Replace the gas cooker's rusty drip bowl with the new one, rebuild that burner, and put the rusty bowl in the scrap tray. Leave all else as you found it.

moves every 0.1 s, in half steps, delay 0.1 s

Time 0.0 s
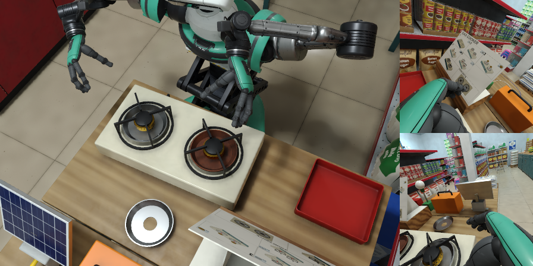C560 R417725440565563457453488413096t515488623i521606624m504606625r487607622l472604602e395744555 L511699386439560449432494573096t515512623i521394624m504394625r487393622l472396602e605689433

hold
R501490502 L501492502e502486512
R503472503498500501500e504480501 L504474505498500501500e507458532
R504454505e506464500 L504454507e508428548
R504448505e508456497 L504446505e504416549
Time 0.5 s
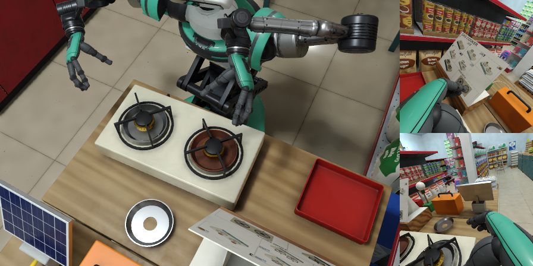C560 R417721440565563456453487413096t515488623i521606624m504606625r487607622l472604602e395743555 L511695387439560448432494573096t515512623i521394624m504394625r487393622l472396602e605685436

R501454502e507458496 L503452501e500420544
R497466497e508462497 L499464496e499426534
R496482495502500499500e509468501 L496480493502500499500e496436527
R498498494 L496496495e495462516
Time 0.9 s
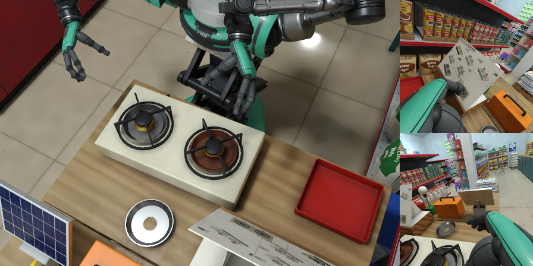C560 R418712440565563456453487413096t515488623i521606624m504606625r487607622l472604602e396734554 L511686387439560448432494573096t515512623i521394624m504394625r487393622l472396602e606668446

L499504498
hold
hold
hold
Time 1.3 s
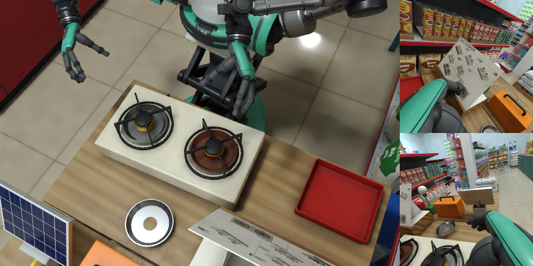C560 R417713440565563457453488412096t515488623i521606624m504606625r487607622l472604602e397732554 L511686386439561449432494573096t515512623i521394624m504394625r487393622l472396602e605664448

B499502503
B495508515
B490516534
B485523549
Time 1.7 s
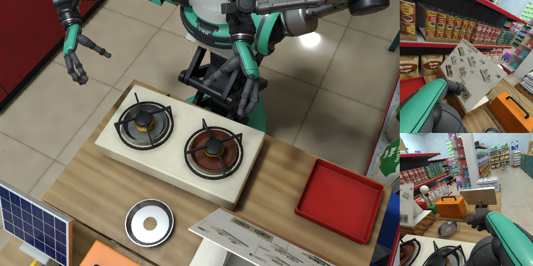C560 R421713437566562459456488411096t515488623i521606624m504606625r487607622l472604602e398732552 L516686386441561447430494571096t515512623i521394624m504394625r487393622l472396602e608664449

B482527557
B482527555
B486522546
B491514529
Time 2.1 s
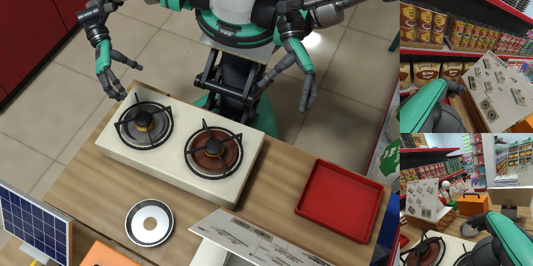C560 R450712422571563470470488405096t515488623i521606624m504606625r487607622l472604602e407732533 L552686387449560438420494560096t515512623i521394624m504394625r487393622l472396602e630664463

hold
hold
hold
hold
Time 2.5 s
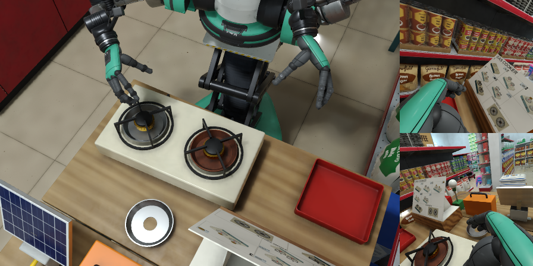C560 R455713420573563472473488404096t515488623i521606624m504606625r487607622l472604602e410732527 L558686388452560437418494557096t515512623i521394624m504394625r487393622l472396602e637664469

hold
hold
hold
hold
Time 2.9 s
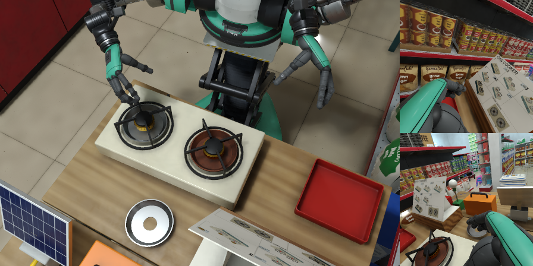C560 R456712420573563472474488404096t515488623i521606624m504606625r487607622l472604602e410732527 L559686388452560437418494557096t515512623i521394624m504394625r487393622l472396602e637664469

hold
L498504502502500502500
L494510503507502507500
L489518505513506513500e506508495
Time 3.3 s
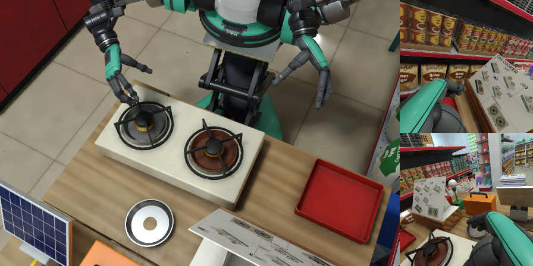C560 R455713420573563472473488404096t515488623i521606624m504606625r487607622l472604602e410732527 L558687389451561437418493557096t515512623i521394624m504394625r487393622l472396602e637664469

L481526508518508520500e508510495
L473530511523508526500e509512493
L468534516528510531500e511516489
L462534522534512536500e513522489
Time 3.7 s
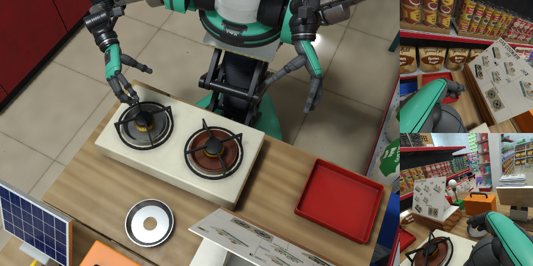C560 R455713420573563472473488404096t515488623i521606624m504606625r487607622l472604602e410732527 L553692391439560449424472558096t515512623i521394624m504394625r487393622l472396602e638665467

L455530527539512544500e515524486
L447524532542512552500e514528484
L442512537545512557500e516530484
L440498539549510563500e516534482
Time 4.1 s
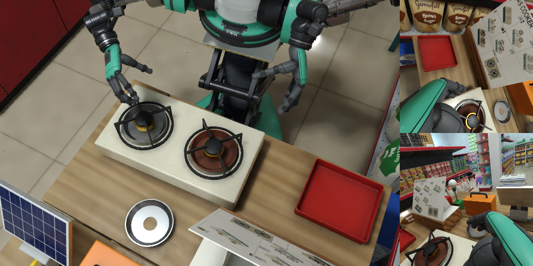C560 R455713420573563472473488404096t515488623i521606624m504606625r487607622l472604602e410732527 L541698398417547471445433550096t515512623i521394624m504394625r487393622l472396602e641670464

L442482537554508569500e518538480
L445466530556504574500e518542478
L452448521559500578500e518546478
L463434508563496582500e516548478
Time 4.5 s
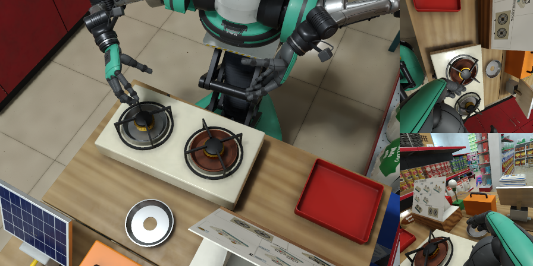C560 R455712420573563472473488404096t515488623i521606624m504606625r487607622l472604602e410732527 L529692406402508485489402517096t515512623i521394624m504394625r487393622l472396602e644677461

L477422490567490583500e514550478
L495418470571486583500e514552478
L513424450575482580500e512556477
L529436430579480578500e510558477
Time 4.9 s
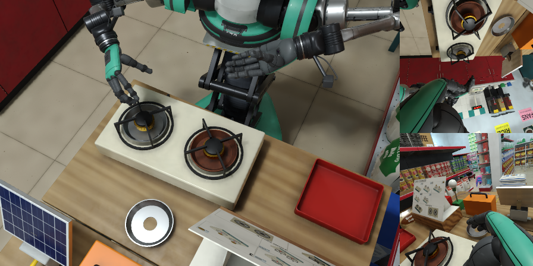C560 R455713420573563472473488404096t515488623i521606624m504606625r487607622l472604602e410732527 L525674402413463467547417470096t515512623i521394624m504394625r487393622l472396602e647686456

L541456413583476575500e508558479
L551480400586474571500e506560481
L557508393590474565500e502556482
L557536393593476558500e498556480
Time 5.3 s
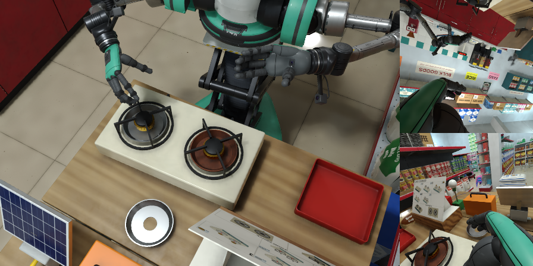C560 R455713420573563472473488404096t515488623i521606624m504606625r487607622l472604602e410732527 L535667381445458427584479449096t515512623i521394624m504394625r487393622l472396602e648697452

L552564402594478550500e498554484
L543588415593480544500e499554488
L533604432593482540500e494550487
L521616449592488534500e493552487
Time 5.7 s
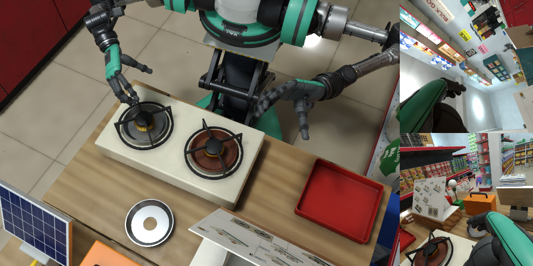C560 R455713420573563472473488404096t515488623i521606624m504606625r487607622l472604602e410732527 L546683361467502406587539471096t515512623i521394624m504394625r487393622l472396602e648708449

L511622471588494529500e493550491
L501618490583498525500e493544493
L492614505579500522500e491538491
L486598516572502518500e491538493
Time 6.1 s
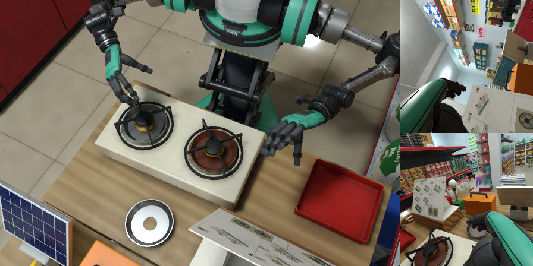C560 R455713420573563472473488404096t515488623i521606624m504606625r487607622l472604602e411732527 L548711356465553422577563509096t515512623i521394624m504394625r487393622l472396602e647718447

L483586526566506515500e491530493
L484572534558508512500e494526497
L484564536549508511500
L483548532541508510500
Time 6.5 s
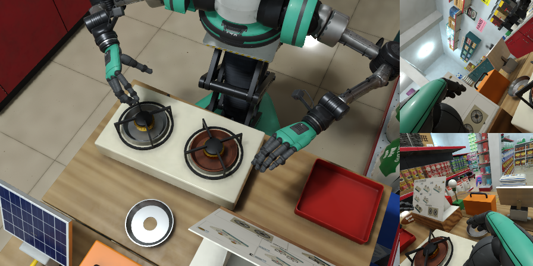C560 R455713420573563472473488404096t515488623i521606624m504606625r487607622l472604602e410732527 L544730364456578455571561535096t515512623i521394624m504394625r487393622l472396602e645725446

L485536528533506508500
L488524523525506505500
L492516519519504504500
L495508511
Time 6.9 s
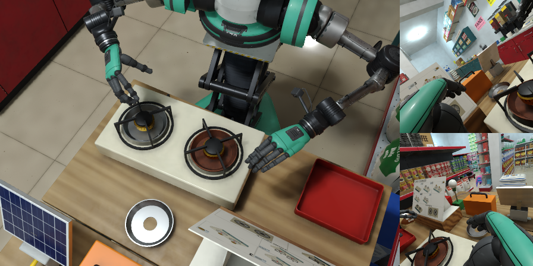C560 R455713420573563472473488404096t515488623i521606624m504606625r487607622l472604602e410732527 L541737370450583475570555545096t515512623i521394624m504394625r487393622l472396602e644728446

L498502504504502500500
hold
L500498498500500500500
hold
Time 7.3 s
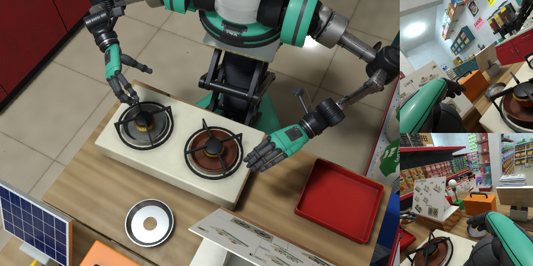C560 R455713420573563472473488404096t515488623i521606624m504606625r487607622l472604602e410732527 L540738371450584478570554546096t515512623i521394624m504394625r487393622l472396602e644729445

R502498502500500502500t500504501i500497501m500496500r500496500l500497502 Lt500497501i500503501m500504500r500504500l500503502
R510492501499498510500t500509501i500491501m500491500r500491500l500493504 Lt500491501i500509501m500510500r500510500l500507504
R525482503498496518500t500510501i500489501m500488500r500488500l500491504 Lt500488501i500511501m500512500r500512500l500509505
R549470505499494526500t500513500i500488500m500488500r500488500l501491504 L502500500t500488500i500512500m500512500r500512500l501509504
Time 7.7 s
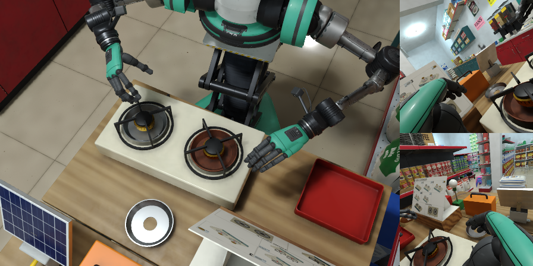C560 R457712420570566472475486404090t515495624i521599626m504600625r488600622l472599605e410732526 L540738371450584478570554546090t515506625i521401626m504401625r488400622l472400605e644729445

R571462504500494532500t500512500i500489500m500488500r500488500l501492503 Lt500489500i500511500m500512500r500512500l501510503
R589458502500494534500t500512500i500489500m500488500r500488500l500491502 Lt500488500i500511500m500512500r500512500l500509502
R598462497498492536500t500513500i500489500m500488500r500488500l500487501 Lt500487500i500511500m500512500r500512500l500510501
R606470490498492536500t500512500i500489500m500488500r500488500l500487500 Lt500488500i500511500m500512500r500512500l500512500
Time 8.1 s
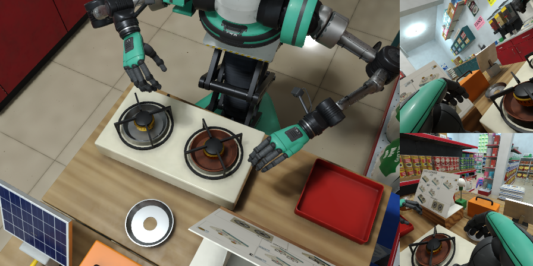C560 R471705421554580475483481403060t515509624i521584626m504584625r488584622l473587609e410728512 L541738371450584478570554546060t515491624i521416626m504416625r488416622l473413609e644729445

R607480486498492536500t500510500i500488500m500488500r500488500l500488500 Lt500490500i500512500m500512500r500512500l500512500
R604492478498492534500t500509500i500488500m500488500r500488500l500488500 Lt500491500i500512500m500512500r500512500l500512500
R597506471498492534500t500509500i500494500m500495500r500495500l500494500 Lt500491500i500513500m500512500r500512500l500512500
R587520464498494534500t500503500i500494500m500495500r500495500l500495500 Lt500490500i500506500m500505500r500505500l500505500
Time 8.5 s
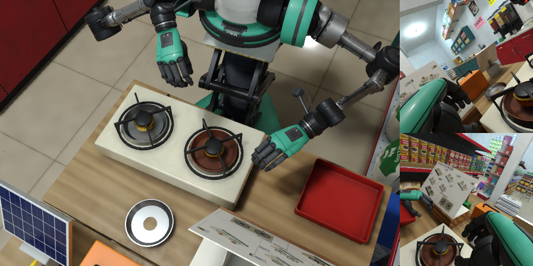C560 R493702417533592477495478403032t515522625i521569626m504569625r488569622l473571609e418718487 L541738371450584478570554546032t515478625i521431626m504431625r488431622l473429609e644729445

R576532457498494536500t500503500m500497500l500498500 Lt500494500i500504500m500502500r500504500l500505500
R561546451498492536500t500504499i500496499m500498499 Lt501488497i500508498m500505499r500502500
R544556447496492535500t500501500i500499500m500499500 Lt500498500i500503500m500503500
R526568443496492535500t500503500i500498500m500499500 Lt500492498i500505499m500502499
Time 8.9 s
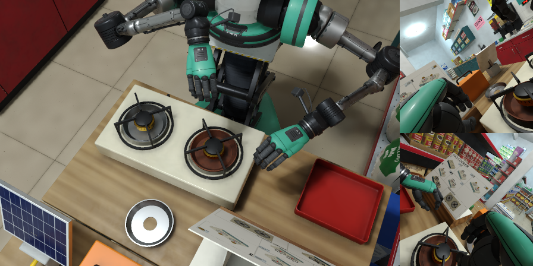C560 R506711407508597478506477403023t515527624i521565625m504566625r488566622l473568609e430710472 L541738371450584478570554546013t516467623i521440625m504438625r488437622l472435609e644729445

R509574439498492534500t501511497i500494498m500497499 Lt499504501i500498500m500499500
R491578439498492534500t500501500i500501500m500499500e522516483 Lt499502501i500498500
R476576444498492534500m500501500e511520493
R466572451498492532500i500504501
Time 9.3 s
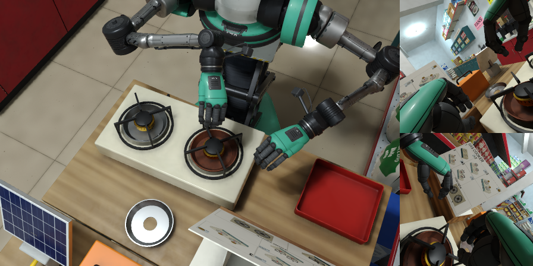C560 R506726394484596476517479404017t515532623i521563625m504564625r488566622l473568609e437710466 L541738371450584478570554546015t515468624i521439625m504438625r488437622l473436609e644729445

R466560462497494530500
R473540477499496524500
R487520489500496514500
R496506496499498506500 L500498502
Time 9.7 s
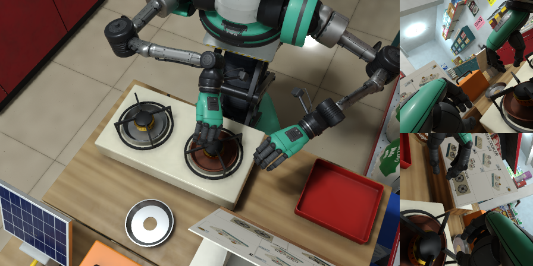C560 R500736387466591475524483405022t515529624i521565625m504566625r488566622l473568609e438712465 L541738371450584478570554546015t515468625i521438625m504438625r488437622l473436609e644729445

hold
R498500500500500500500
hold
R500500500
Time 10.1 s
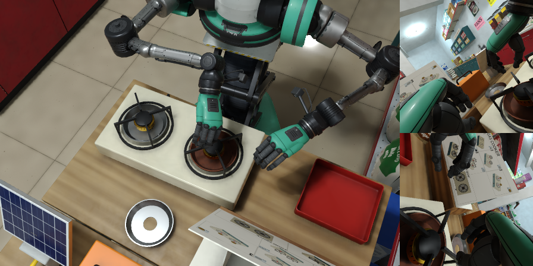C560 R499737387465590474525483405022t515529624i521565625m504566625r488566622l473568609e438712465 L541738371450584478570554546015t515468625i521438625m504438625r488437622l473436609e644729445

hold
R502498502
R502498502 L502498500
hold
hold
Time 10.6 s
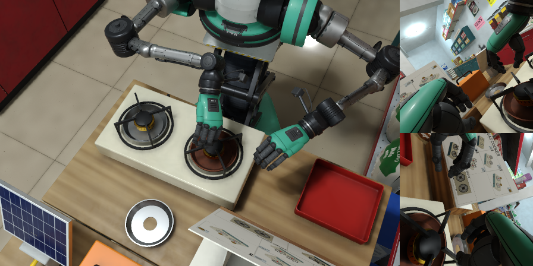C560 R499737387465590474525483405022t515529624i521565625m504566625r488566622l473568609e438712465 L541738371450584478570554546015t515468625i521438625m504438625r488437622l473436609e644729445

hold
R496516500
R494534501500498500500
R492544501
R494542501
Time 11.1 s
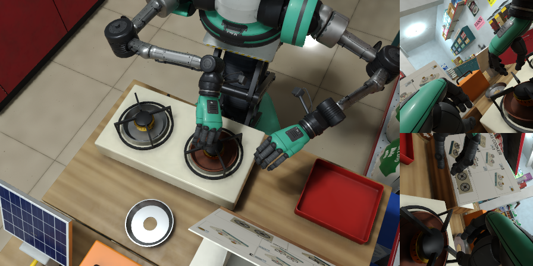C560 R499740387465590474526483405022t515529624i521565625m504566625r488566622l473568609e437714466 L541738371450584478570554546015t515468625i521438625m504438625r488437622l473436609e644729445

R496536500
R500528500
R500516500
hold
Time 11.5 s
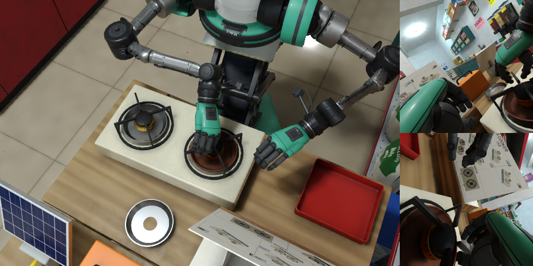C560 R498748387465590474526483405022t515529624i521565625m504566625r488566622l473568609e436717467 L541738371450584478570554546015t515468625i521438625m504438625r488437622l473436609e644729445

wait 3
Rt500503500i500498500m500498500r500497500l500497500
Rt500505500i500495500m500496500r500495500l500495500
Rm500496500r500495500l500495500
Rt500504500i500495500m500496500r500495500l500495500
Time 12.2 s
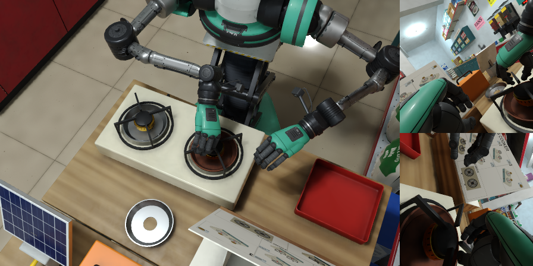C560 R498749387465590474526483405018t515531624i521563625m504564625r488563622l473565609e436717467 L541738371450584478570554546015t515468625i521438625m504438625r488437622l473436609e644729445

Rt500504500i500495500m500496500r500495500l500495500
Rt500504500i500495500m500496500r500494500l500495500
Rt500504500i500495500m500495500r500494500l500495500
Rt500504500i500495500m500495500r500494500l500495500
